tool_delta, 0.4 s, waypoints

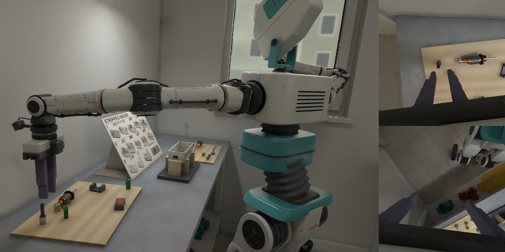R 457 178 1398, 0 100 0, -82 0 -58, 128. L -402 372 740, 1 100 0, 6 0 100, 30. Base. Camera 486, 1 20 98, 100 -6 0

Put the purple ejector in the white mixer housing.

R500500500 L510491500501502491500 B500500500
